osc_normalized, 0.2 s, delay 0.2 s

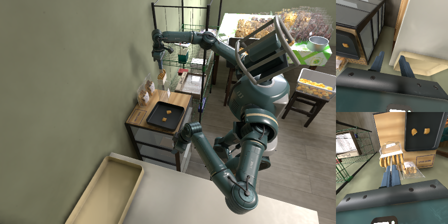R 605 -202 1162, 0 1 -100, -2 100 1, 3. L 393 304 1048, 41 -4 -91, 9 100 0, 42. Base. Camera 237 780 1874, 23 -63 -74, -96 -26 -8

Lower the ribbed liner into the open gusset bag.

[-0.007, 0.000, -0.097, 0.000, 0.000, 0.000, 0.92, 0.000, 0.000, 0.000, 0.000, 0.000, 0.000, 0.23, 0.000, 0.000, 0.000]
